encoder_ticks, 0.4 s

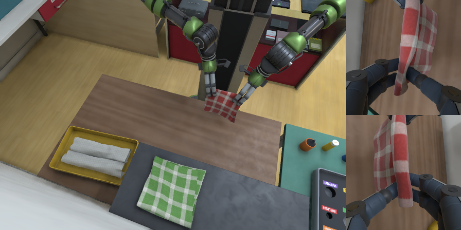R joints -66 -38 119 4 -65 54, 231 -25 165, 67 33 -67, 72 -3 70, 2, tips 0 -9 144, 12 11 146, -12 9 145. L joints -34 -45 121 15 -67 11, 240 83 165, 62 -41 -67, -72 4 -69, 2, tips 0 9 144, 12 -9 145, -12 -11 146. Torso joints 833. Base. Camera 762 -21 902, -45 -16 -88, -29 96 -2
1295,1618,3399,2095,1304,2657,2,0,-9,144,12,11,146,-12,9,145,1662,1542,3423,2215,1287,2179,2,0,9,144,12,-9,145,-12,-11,146,833,0,0,2048

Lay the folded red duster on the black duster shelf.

1388,1663,3467,2091,1198,2567,0,0,-3,142,12,5,144,-12,4,143,1878,1562,3507,2226,1161,1988,0,0,-8,134,12,5,139,-12,3,140,833,0,0,2048
